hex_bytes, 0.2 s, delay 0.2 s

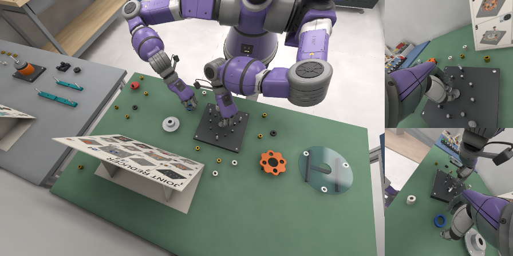R -73 654 490, 0 100 0, 75 0 -66, 48, tips 15 15 124, 24 79 125, 6 78 125, -10 40 66. L 81 647 383, 0 100 0, -43 0 90, 8, tips 16 -35 125, 24 -61 125, 6 -55 125, -10 -43 57. Base. Camera 696, -7 88 48, 100 8 0

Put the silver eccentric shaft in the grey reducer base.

81680B8D78008008007E38008008008008008008008008008008008007FF7FE7CE800800800CBB7FE83F8018047BD8028057A880080080D80E800800800
